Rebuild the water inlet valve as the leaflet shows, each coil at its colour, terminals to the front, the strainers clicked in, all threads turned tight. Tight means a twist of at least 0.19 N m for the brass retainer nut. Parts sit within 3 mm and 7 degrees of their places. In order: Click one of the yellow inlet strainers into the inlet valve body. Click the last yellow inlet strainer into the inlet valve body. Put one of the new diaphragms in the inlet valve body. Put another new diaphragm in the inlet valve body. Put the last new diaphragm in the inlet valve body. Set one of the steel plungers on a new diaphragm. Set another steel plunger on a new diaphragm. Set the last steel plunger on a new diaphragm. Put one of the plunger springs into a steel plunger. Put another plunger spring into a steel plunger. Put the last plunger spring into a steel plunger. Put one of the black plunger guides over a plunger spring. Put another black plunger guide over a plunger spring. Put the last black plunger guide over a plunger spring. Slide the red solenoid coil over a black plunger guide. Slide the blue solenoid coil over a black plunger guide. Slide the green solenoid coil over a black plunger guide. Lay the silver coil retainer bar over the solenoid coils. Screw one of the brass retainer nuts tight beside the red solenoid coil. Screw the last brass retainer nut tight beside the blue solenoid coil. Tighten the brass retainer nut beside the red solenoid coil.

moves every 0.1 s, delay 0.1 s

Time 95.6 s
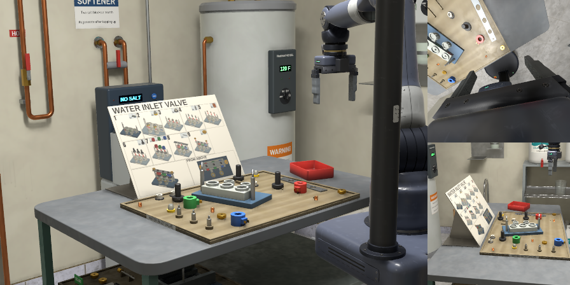C511 R582563676500600499591500541110e598487595

B506509500
hold
hold
hold
hold
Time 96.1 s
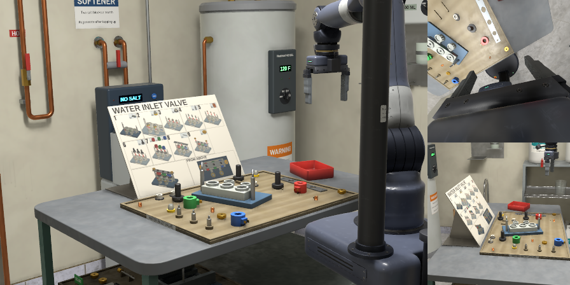C511 R580563677500600499591500541110e595487596

hold
hold
R492504509500500500460
R483510519500500500460
R476519526500500500460
R474525529500500500460
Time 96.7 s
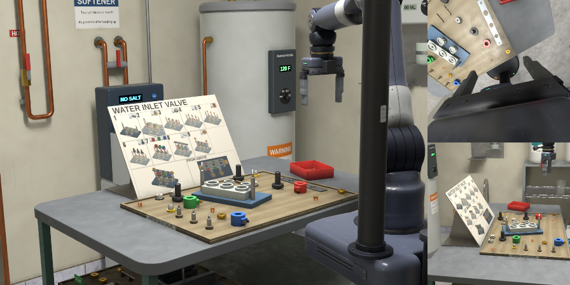C511 R575566682500600499591500541096e592489604

R473529530500500500460
R473530530501500501460
R473530529501500501460
R473531529501500501464
R473532529
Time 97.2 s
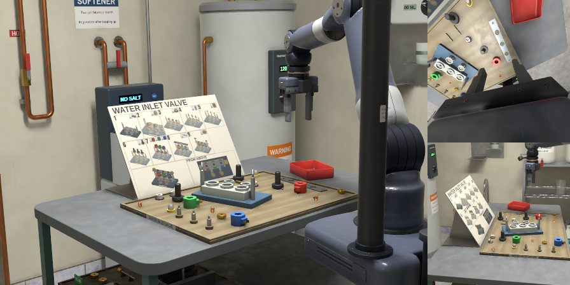C511 R560582699500600499591500541051e583500624

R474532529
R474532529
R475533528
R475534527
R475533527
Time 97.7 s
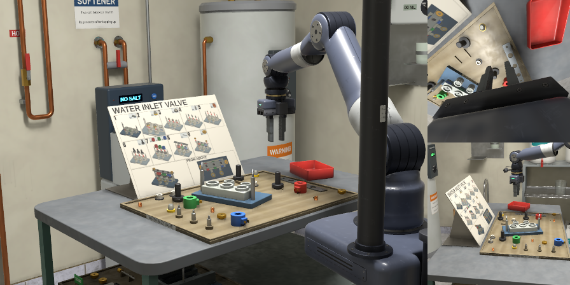C511 R545601715500600499591500541028e573517642

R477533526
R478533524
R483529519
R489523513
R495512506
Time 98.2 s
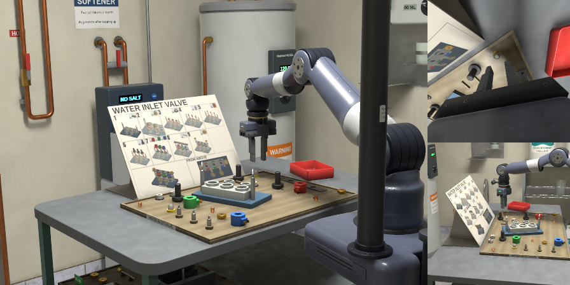C511 R534619728500600499591500541028e566539654

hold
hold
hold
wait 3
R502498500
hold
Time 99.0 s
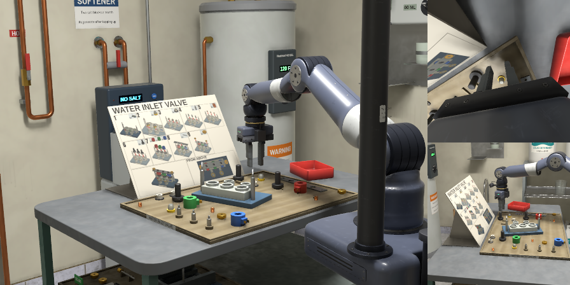C511 R533621729500600499591500541028e565540654

hold
hold
R503497491
R505496482
R507497476500500500500
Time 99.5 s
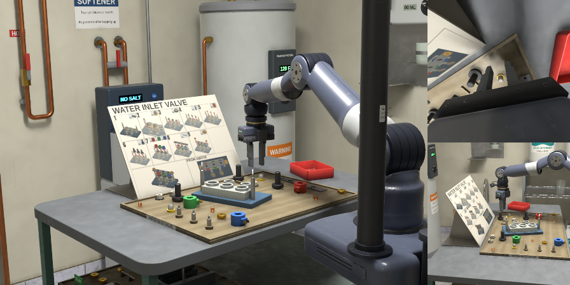C511 R534620725500600500591500541028e566534651

R508502474
R507505477
R505507484
R503505492
R501501497
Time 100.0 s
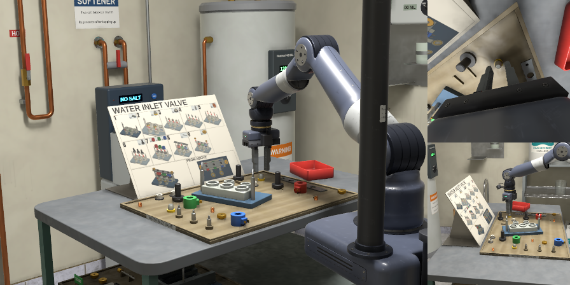C511 R537622716500600499591500541028e568526646

hold
hold
R500505499
R500510499
R500511499
R501508499
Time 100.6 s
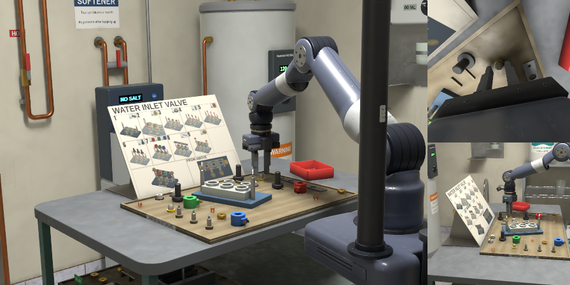C511 R537626715500600499591500541028e567527647

R501505499
hold
hold
hold
R501499499500500500479
hold
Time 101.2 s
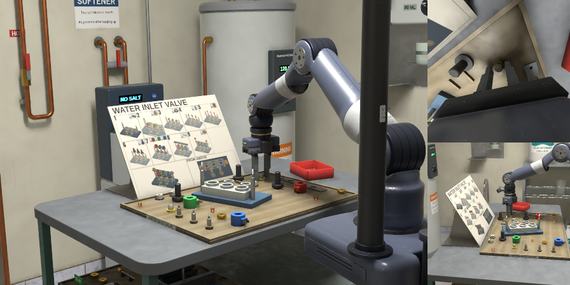C511 R537627715500600499591500541024e567528648

hold
hold
hold
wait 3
R499493497
R496482493
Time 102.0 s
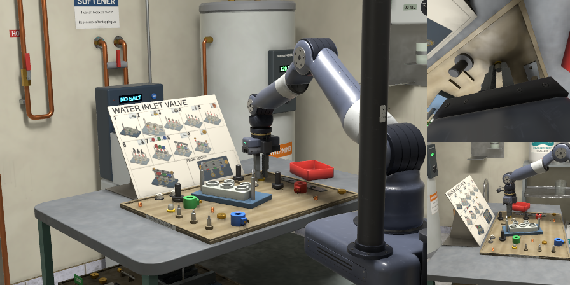C511 R536626715500600499591500541015e567527647

R491475484
R484475472
R477478464
R475482461
R474484459
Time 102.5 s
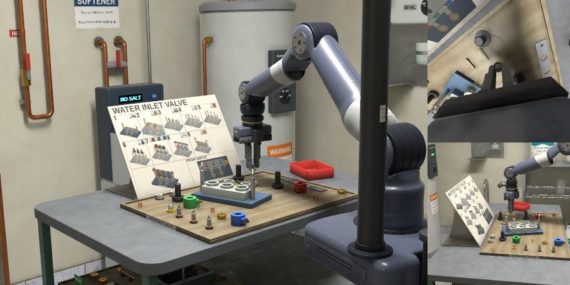C511 R526614700500600500591500541015e564515636

R474486458
R475491459
R475497459
R479504466
R485512475
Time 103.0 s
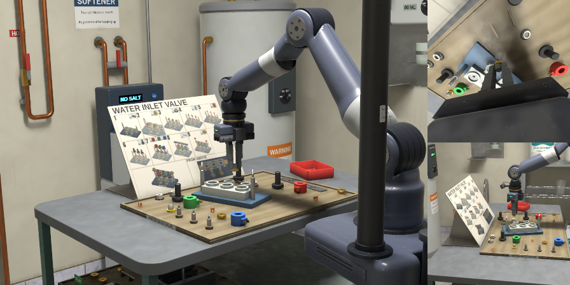C511 R512612679501600500591500541015e559509624

R492512486
R498505494
hold
R501499500
hold
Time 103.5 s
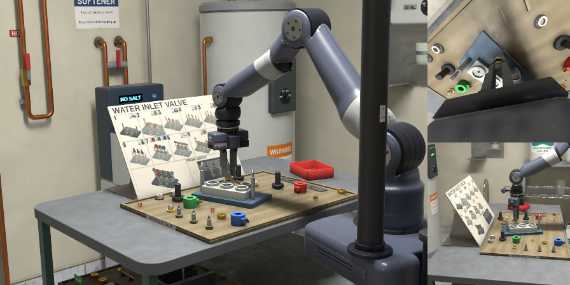C511 R510615675500600499591500541015e557509623

R501501500
R502502500
R502504500
R502504500
R501504500
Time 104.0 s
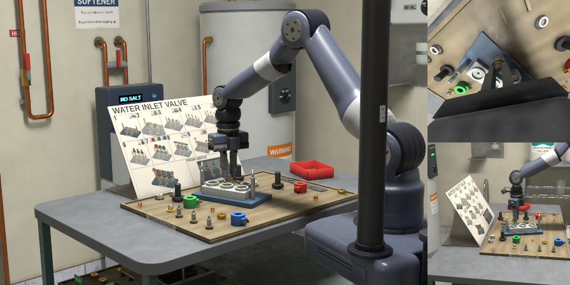C511 R510617675500600499591500541015e557510624

R501504500
R501505500
R501505499
R501506499
R501509499
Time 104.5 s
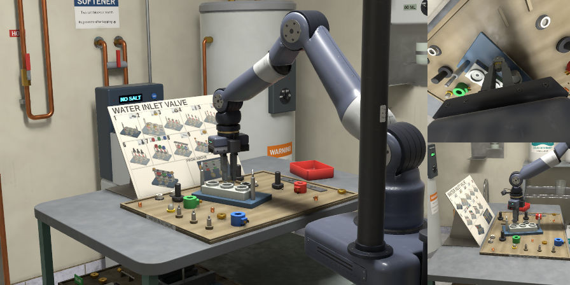C511 R510618675500600500591500541015e556510624

hold
R501505499
R501503499
R501501499
R501499499
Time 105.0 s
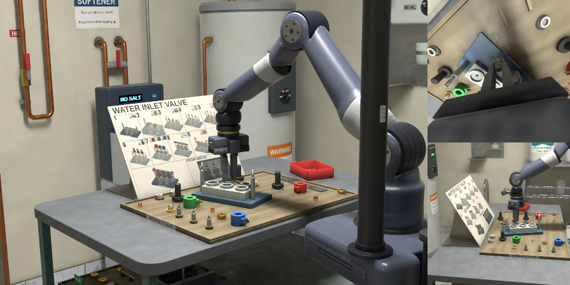C511 R510618675500600500591500541015e556510624

hold
hold
R501499499500500500513
hold
hold
hold
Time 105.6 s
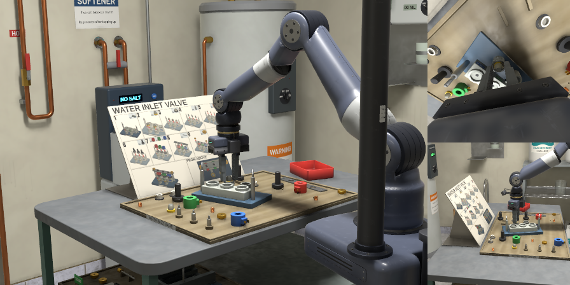C511 R510618675500600499591500541028e556510624

R500493499
R499482498
R493476491
R481478480
R472485472
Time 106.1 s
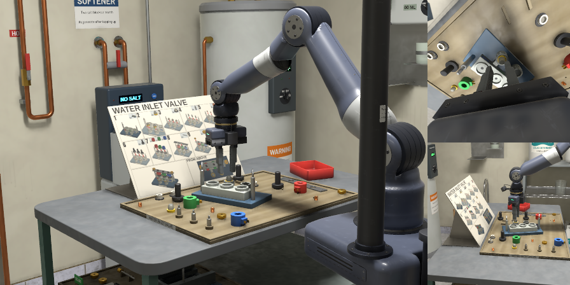C511 R506610671500600500591500541028e557507619

R467494467
R466501466
R465505465
R466508466
R467510467
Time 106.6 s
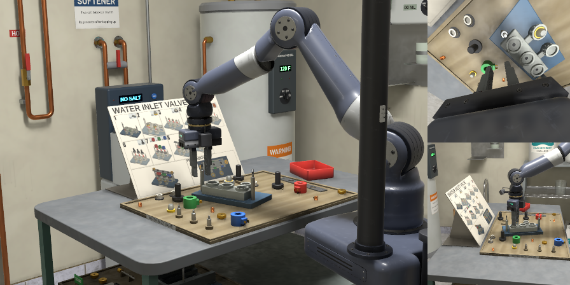C511 R486610653501600500591499541028e547510612

R468514468
R469516469
R474518474
R483519482
R491515490
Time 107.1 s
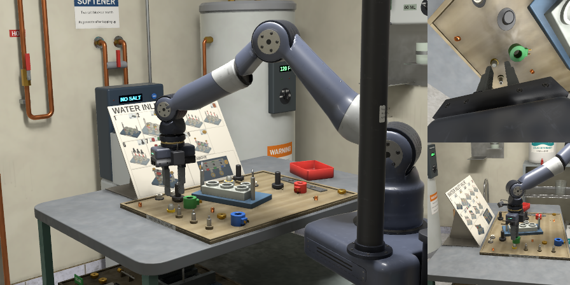C511 R471620639501600500591499541028e536517607

R497507496499500501500
hold
hold
hold
R501505500
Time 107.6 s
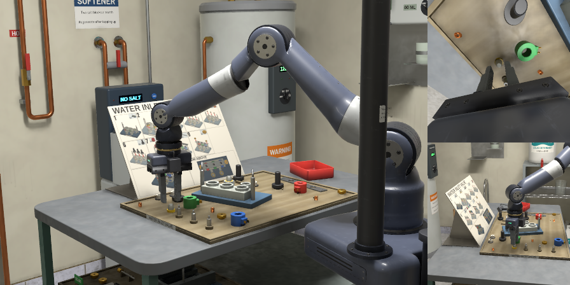C511 R470622638500600499591500541028e535518607

R502511501
R502511501
R501508500
R501505500
hold
